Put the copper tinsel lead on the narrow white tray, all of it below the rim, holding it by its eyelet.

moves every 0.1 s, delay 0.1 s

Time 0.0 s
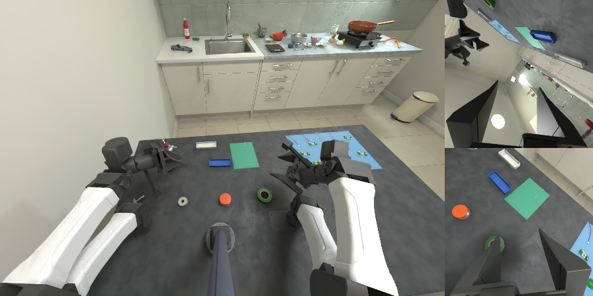C551 R548621326459577549552476582075 L460618327586517548450544574075

hold
R500500502500499499500
R499500507501497497500
R497500514503493494500
R494500521505489490500
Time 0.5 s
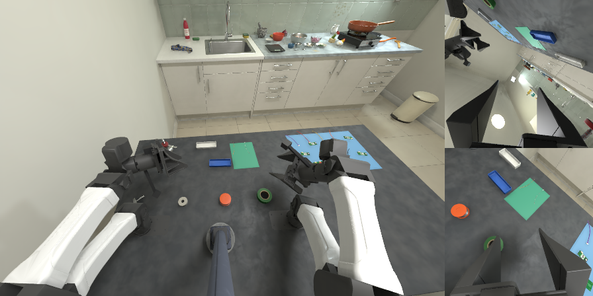C551 R547622328459577548549474583075 L460618327586517548450544574075

R491500528506484485500
R488500535508478481500
R487501539510475480500
R485503539510473479500
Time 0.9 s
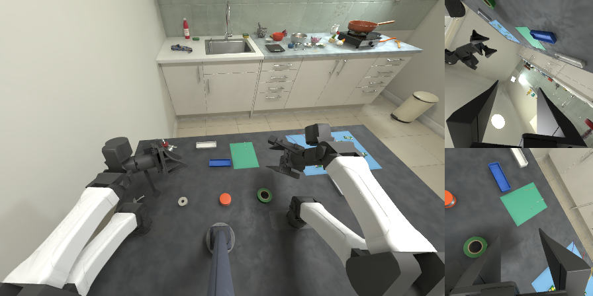C551 R543623338463582545521460589075 L460618327586517548450544574075

R484504538510473479500
R483504539510472479491
R483504538510472479500
R482504538510472479492
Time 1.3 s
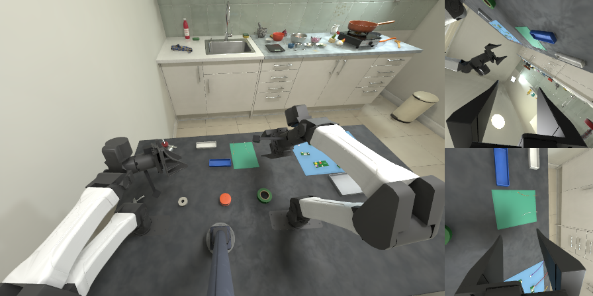C551 R537625352470585543477450583066 L460618327586517548450544574075

R482506538510472479500
R483508537510472480492
R483509535509472480500
R483509534509472480493
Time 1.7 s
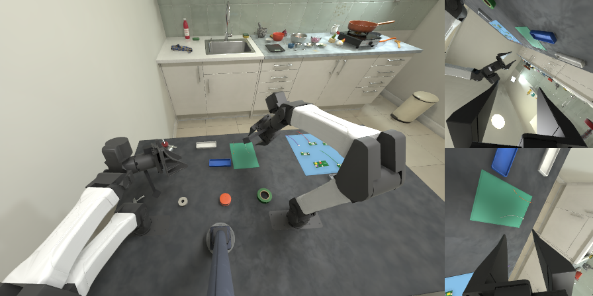C551 R530628366477587544436453560050 L460618327586517548450544574075

R482509535510472479500
R482510533510473480492
R481513531510472480500
R481515531510472480492
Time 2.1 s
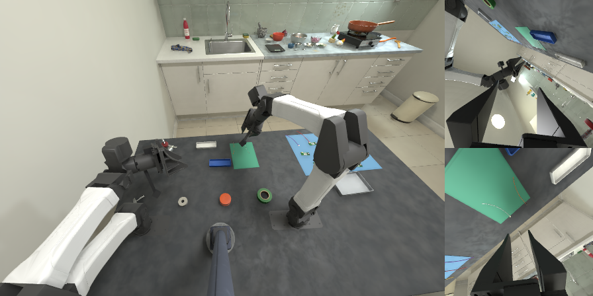C551 R524631378484586548409469526035 L460618327586517548450544574075

R481519529509473480500
R481522528509475481497
R483528521507480485500
R486535515505486489500
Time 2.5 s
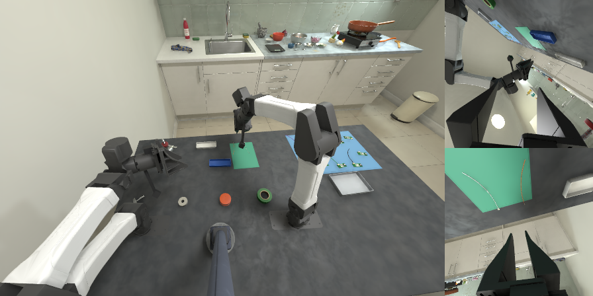C551 R517639388488584553401493489024 L460618327586517548450544574075

R490534509
R495529503
R498522499
R500516498
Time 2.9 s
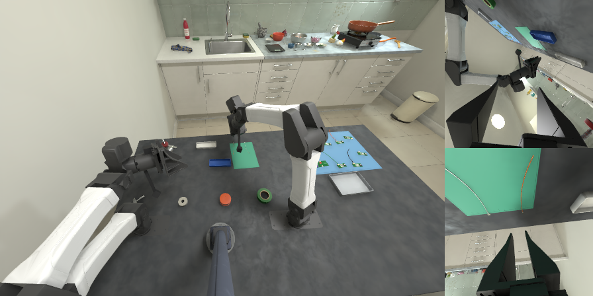C551 R513649392488582555402499481024 L460618327586517548450544574075

R500511498
hold
hold
R500507498499500498489
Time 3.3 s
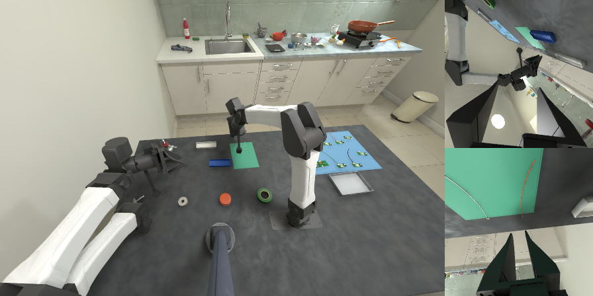C551 R513650391488583555402499481024 L460618327586517548450544574075

R499509498499500499500
R498512497499500501500
R495515495499500502500
R491518493498500503500
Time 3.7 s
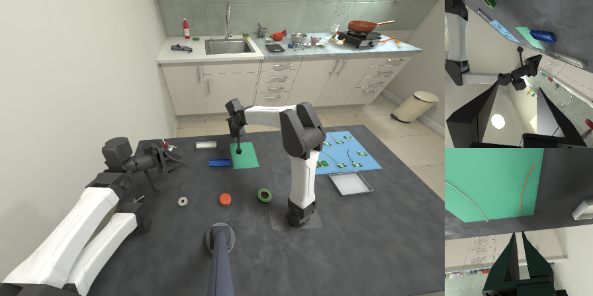C551 R513652391488583555402498481013 L460618327586517548450544574075

R492518495
R495518497
R498516498
R498514498
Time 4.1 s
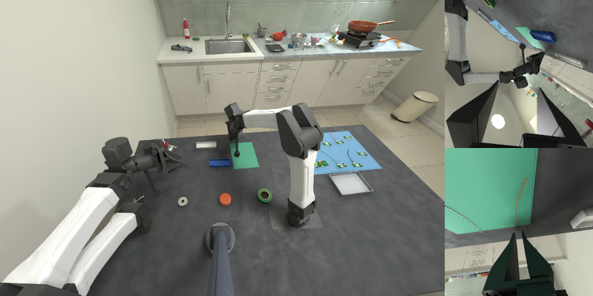C551 R511657390486583555402496481013 L460618327586517548450544574075

R498511498
R498510498
R498511498
R498512497499500500500
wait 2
R498512497499500500487
hold
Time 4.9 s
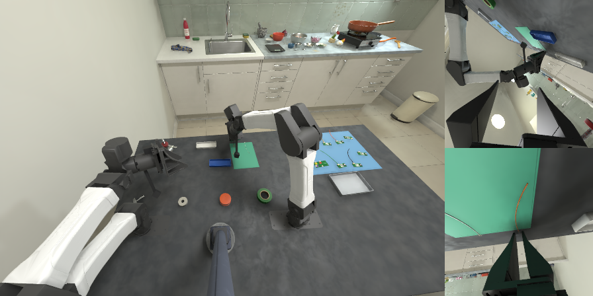C551 R510658390486582555402496481013 L460618327586517548450544574075

R499513497
hold
hold
hold
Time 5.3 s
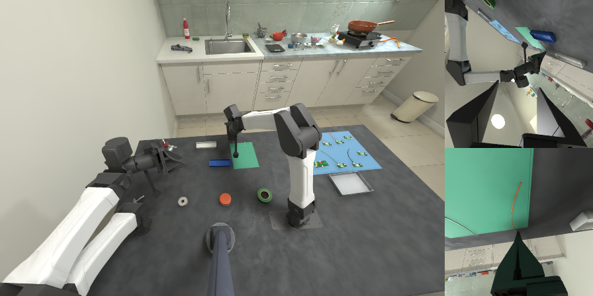C551 R509658391485581557402495481000 L460618327586517548450544574075

R503511494
R502502495497500499500
R501491496498500499500
R500481496
R500472499500500501500
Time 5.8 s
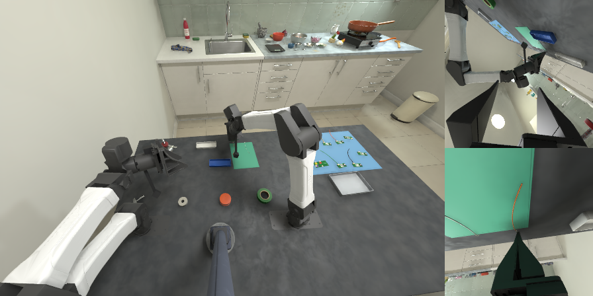C551 R510657390486582555402496481000 L460618327586517548450544574075

R498470502
R496474503
hold
hold
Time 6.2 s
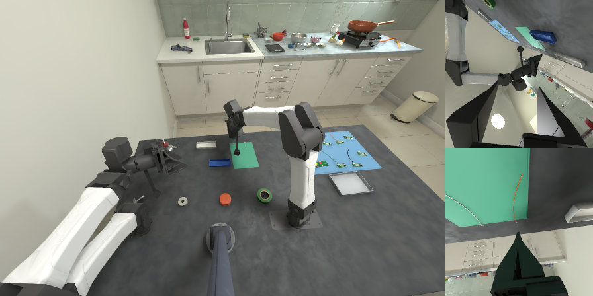C551 R510651390486583554402496481000 L460618327586517548450544574075

R498492501
hold
hold
hold
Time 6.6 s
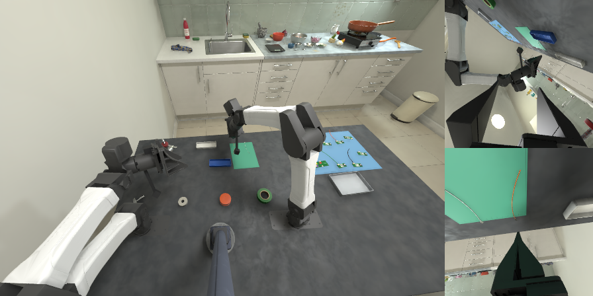C551 R510651390486583554402496481000 L460618327586517548450544574075

R500499501501500501513
R501506501500500501500
R502513500499500501500
R505520499498500500500
